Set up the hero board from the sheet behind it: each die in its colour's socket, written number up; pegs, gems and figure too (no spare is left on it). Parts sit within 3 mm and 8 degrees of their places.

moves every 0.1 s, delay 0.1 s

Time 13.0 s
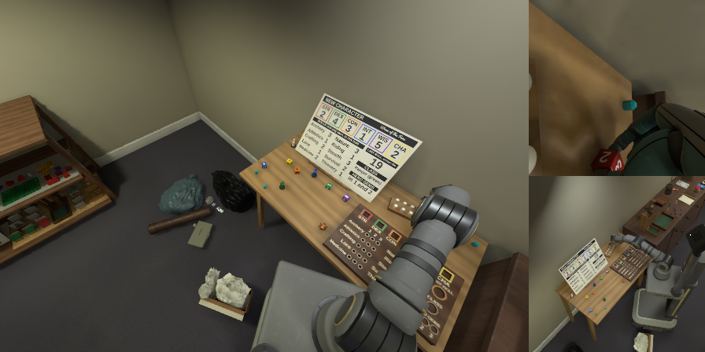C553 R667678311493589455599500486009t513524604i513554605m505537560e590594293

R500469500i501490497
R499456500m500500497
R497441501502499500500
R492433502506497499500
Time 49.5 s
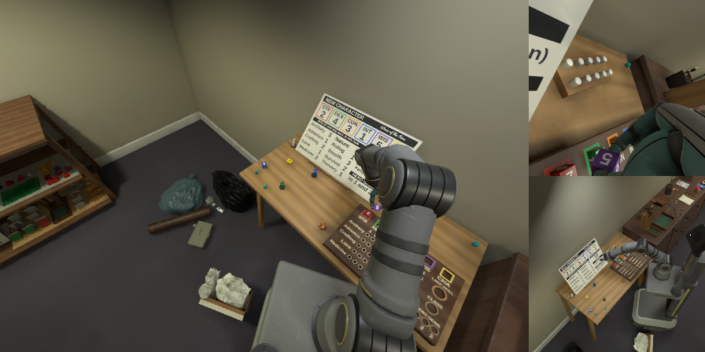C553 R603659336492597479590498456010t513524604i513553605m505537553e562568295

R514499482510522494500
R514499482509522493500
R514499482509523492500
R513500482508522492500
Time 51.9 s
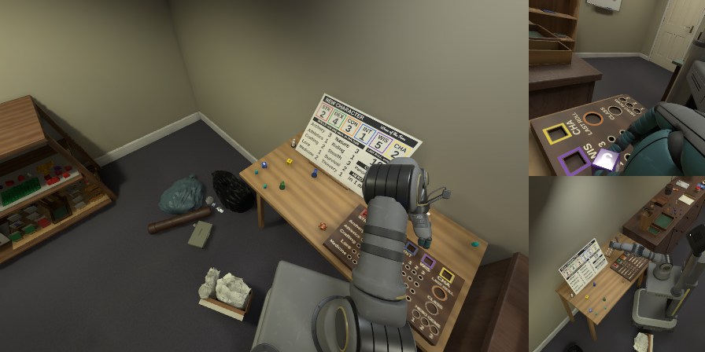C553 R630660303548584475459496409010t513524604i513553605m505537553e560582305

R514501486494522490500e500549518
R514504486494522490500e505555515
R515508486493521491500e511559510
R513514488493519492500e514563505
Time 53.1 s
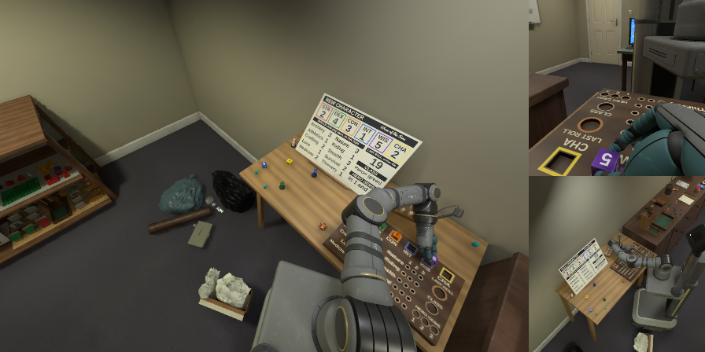C553 R637670295545571446426496433010t512523604i513553605m505537553e565620309

hold
R500501499501502498500e500508499
R500503498501504497500e500514497
R500504498501504497500
R500504499
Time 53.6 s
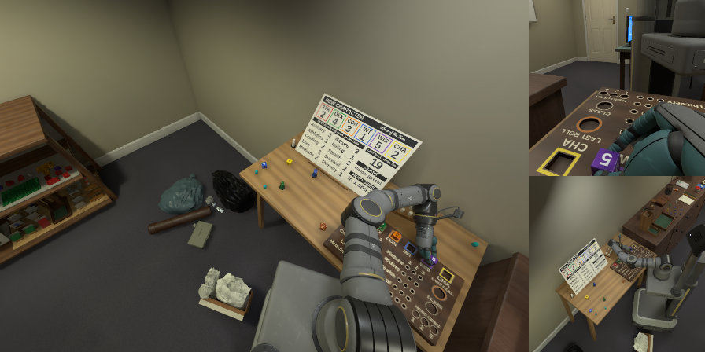C553 R637671295545570445424498435010t512523604i513553605m505537553e565624308

R500503500
R500504500e501505499
R501505500e501508498
R501506500e501510497
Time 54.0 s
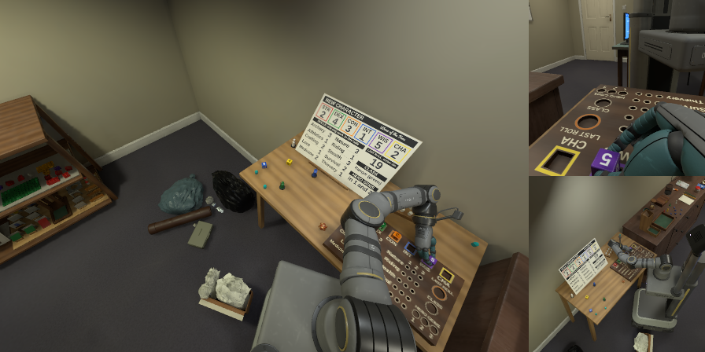C553 R637673295545570445423499436010t512523604i513553605m505537553e565625308

R500505500
hold
Rt502509498
hold
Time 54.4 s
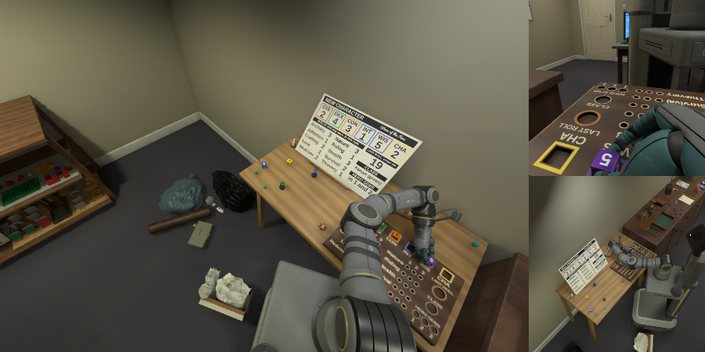C553 R637674295545570445423499436010t512523604i513553605m505537553e565627307

hold
Rt501505499i501495499
Rt499500500i500501500
Rt500499500
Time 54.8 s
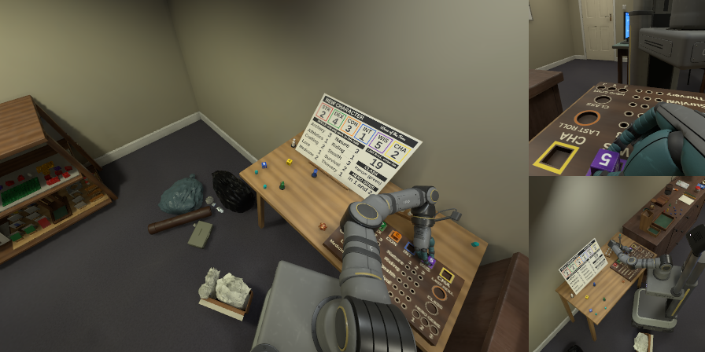C553 R637674295545570445423499436011t513522604i514553605m505537553e565627307

Rt500498500i500502500
Rt500498500i500502500
Rt500497500i500503500
R501500500t500495500i500506500m500499503
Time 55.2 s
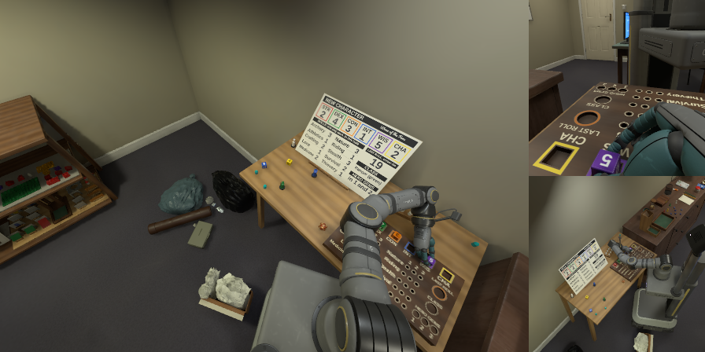C553 R637674295545570445423499436015t512520604i514556605m505537553e565627308

Rt500497500m500499506
Ri499504500m500499506
Rm500500505
R500495500m500500504
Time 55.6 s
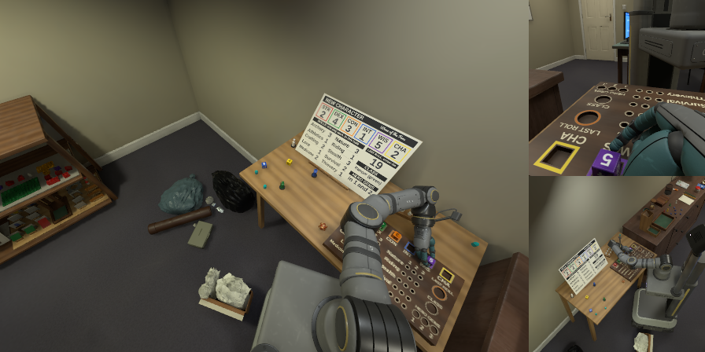C553 R637674295545570445423499436019t512517604i513561605m505536559e565627307

R500488500i500501500
R497476501501498501500
R493463504502495501500
R484461511503487503500
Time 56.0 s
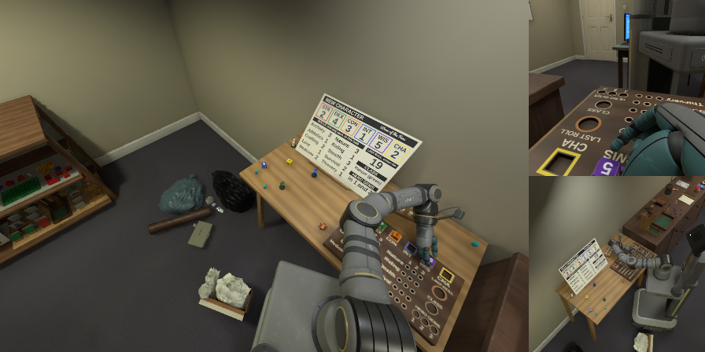C553 R637668295546571446425499434020t512517604i513562605m505536562e563624309

R473468518504478505500e442488511
R464480524505470507500
R458490527505466508500m500500501
R457495529505464509500
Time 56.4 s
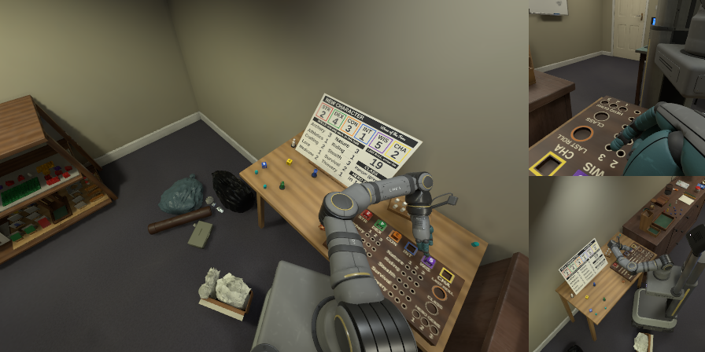C553 R629660301553576462442499418020t512517604i513562605m505536562e549621312

R457498529504463510500
R457499529503463511500
R457499529502463511500e441488479
R458499530501464511500e447489476
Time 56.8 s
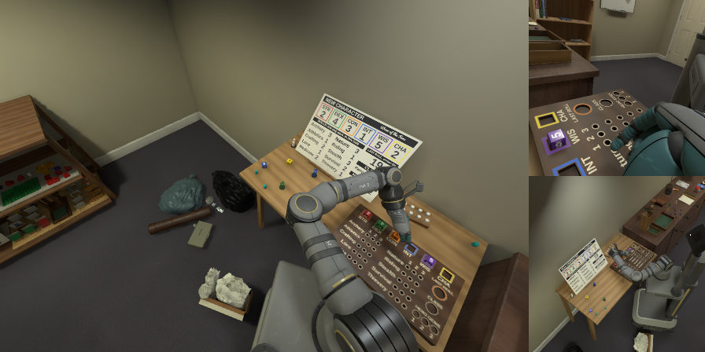C553 R613659313554584491485499401020t512517604i513562605m505536563e520616307

R459499530500464511500
R459499530499464511500
R459499530498464511500
R459499531497463511500
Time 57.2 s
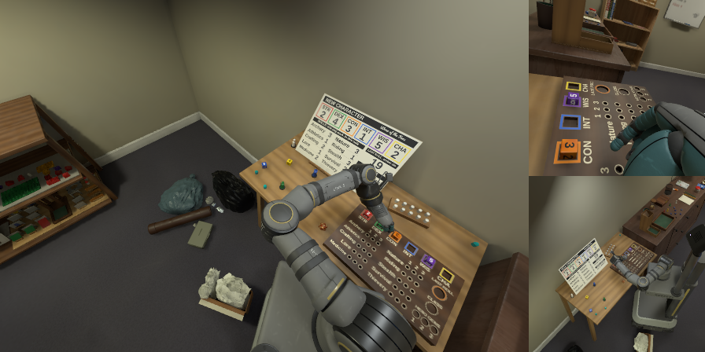C553 R599659323543590511526499403020t512517604i513562605m505536563e506612299

R460499531495463511500
R460500532494463510500e478484477
R460500532493464509500e481485478
R460499532493464508500e484487480
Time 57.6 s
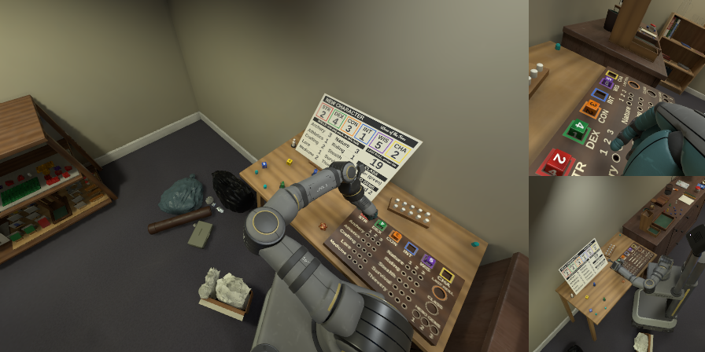C553 R585660334525595519563499422020t512517604i513562605m505536563e497606291

R460498533492464508500e487486483
R460499533492463507500e490485485
R459500534491463506500
R459500533490463505500
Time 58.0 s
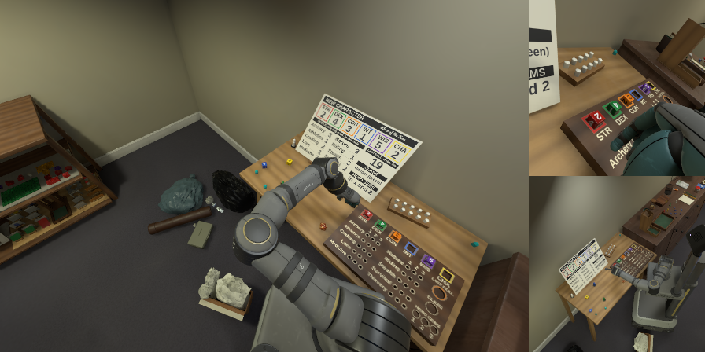C553 R571659344510598518589499454020t512517604i513562605m505536563e494602285

R459499533490463504500
R459499534489463503500
R459499534489463502500
R458500534489464501500
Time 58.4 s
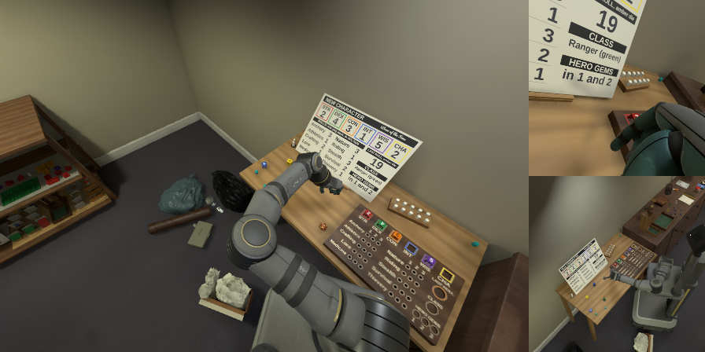C553 R557659355501600507600499495020t512517604i513562605m505536563e493597283

R458500534490464500500e501495500
R457500534490464498500
R457500534490463497500
R457500534490463496500
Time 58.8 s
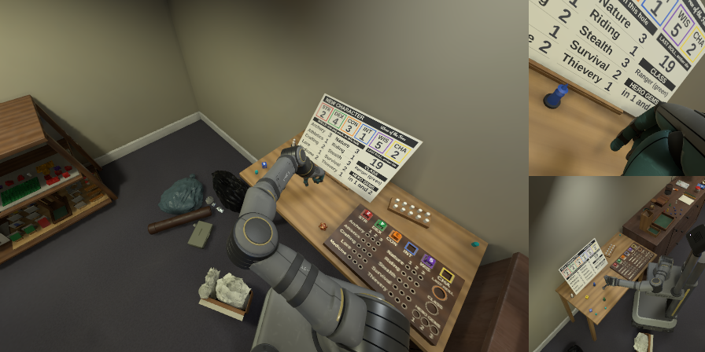C553 R543659366503600495594499535020t512517604i513562605m505536563e494596283

R457499534491463495500
R457499533491463494500
R457500533492463494500
R456500532493463493500
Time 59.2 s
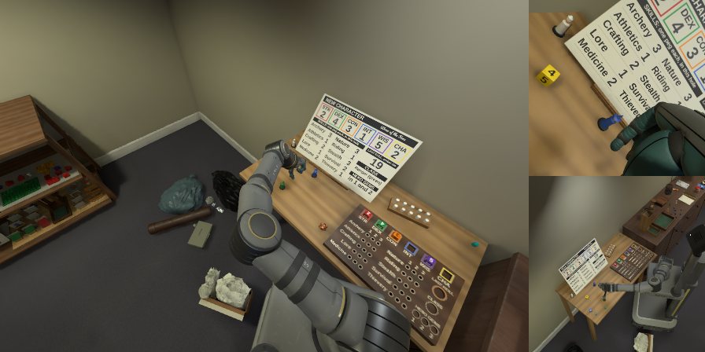C553 R529659376513598488571500570020t512517604i513562605m505536563e495595286

R456500533494463492500
R456500532495464491500e507510511
R456500532496464491500e508512513
R456500531496464490500
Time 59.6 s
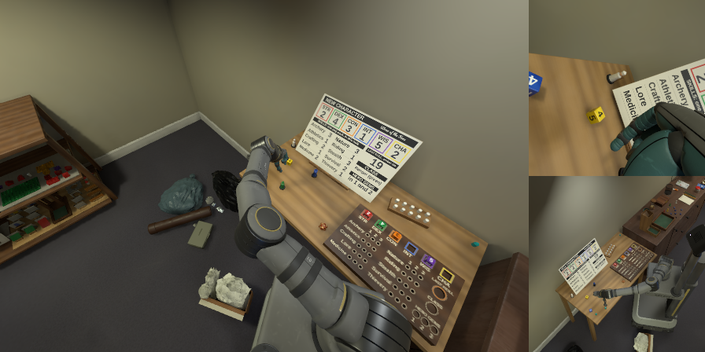C553 R515659387527596489537500593020t512517604i513562605m505536563e498598290

R456500531498463490500
R458503530499464490500
R460508528500466491500
R467517523500471492500
